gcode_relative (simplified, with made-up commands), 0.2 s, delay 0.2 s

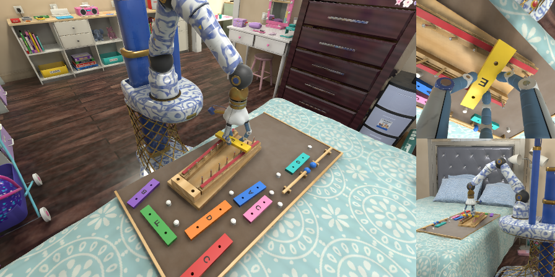R 510 32 99, 0 1 -100, -14 99 1, 40, tips 0 -25 148, 24 16 147, -25 17 147. Base. Camera 900 -440 597, -58 51 -64, 65 76 1

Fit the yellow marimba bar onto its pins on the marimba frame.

G91 G1 X0.3 Y0.1 Z-5.6 A0.0 B0.0 C0.0 S25.3
